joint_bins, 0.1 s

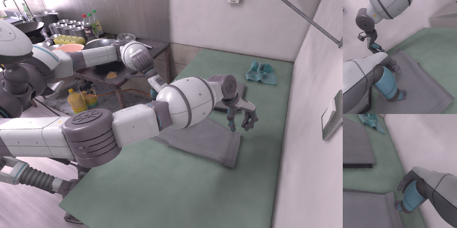R joints 137 14 -108 57 -98 55 -152, 1034 -19 85, 3 -18 -98, 95 31 -3, 35, tips 21 30 153, 30 86 154, 6 86 154. L joints 107 53 -63 122 68 -66 34, 700 89 95, 3 -14 -99, -82 56 -10, 55, tips 21 -20 153, 30 -95 154, 5 -96 155. Torso joints 268. Base. Camera 785 -590 697, -6 73 -68, 100 3 -5

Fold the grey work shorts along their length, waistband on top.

129 132 128 132 127 128 136 91 128 127 128 128 128 128 128 128 128 128 129 130 121 136 130 119 121 128 128 128 128 128 128 128 128 128 128 128 128 128
